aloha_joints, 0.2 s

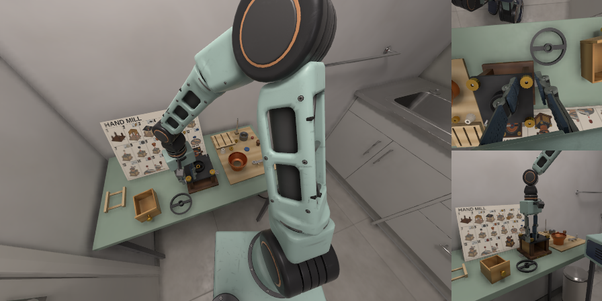R joints -15 27 36 119 -25 41 -143, 321 298 120, 0 0 -100, -51 86 0, 36. Torso joints 379. Base. Camera -3 135 691, 64 0 -77, 0 -100 0
[-0.263, 0.476, 0.636, 2.071, -0.431, 0.723, -2.499, 0.26, 0.379, 0.000, 0.000, 0.000]

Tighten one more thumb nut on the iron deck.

[-0.211, 0.494, 0.701, 2.073, -0.481, 0.734, -2.787, 0.26, 0.379, 0.000, 0.000, 0.000]
